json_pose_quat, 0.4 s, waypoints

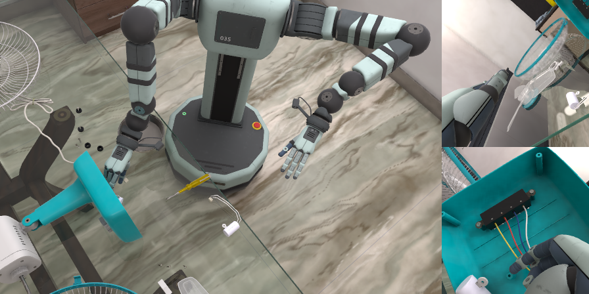R 606 -281 64, 50 -12 -86, 83 -22 51, 25, tips 13 13 104, 13 65 105, 5 37 63, -8 34 56. L 495 208 171, 36 -15 -92, -85 35 -39, 24, tips 47 -87 62, 23 -122 80, 4 -126 89, -15 -121 82. Camera 1059 -27 1133, -51 3 -86, -13 99 11
{"right": {"position": [0.606, -0.281, 0.064], "rotation": [0.208, 0.764, 0.588, 0.167], "gripper": 0.025, "thumb": [0.013, 0.013, 0.104], "index": [0.013, 0.065, 0.105], "middle": [0.005, 0.037, 0.063], "ring": [-0.008, 0.034, 0.056]}, "left": {"position": [0.495, 0.208, 0.171], "rotation": [0.110, -0.546, 0.814, -0.165], "gripper": 0.024, "thumb": [0.047, -0.087, 0.062], "index": [0.023, -0.122, 0.080], "middle": [0.004, -0.126, 0.089], "ring": [-0.015, -0.121, 0.082]}}

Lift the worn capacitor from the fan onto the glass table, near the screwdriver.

{"right": {"position": [0.609, -0.282, 0.056], "rotation": [0.182, 0.758, 0.607, 0.156], "gripper": 0.020, "thumb": [0.013, 0.015, 0.104], "index": [0.013, 0.063, 0.105], "middle": [0.005, 0.037, 0.062], "ring": [-0.008, 0.034, 0.055]}, "left": {"gripper": 0.025, "thumb": [0.047, -0.087, 0.063], "middle": [0.004, -0.129, 0.085]}}
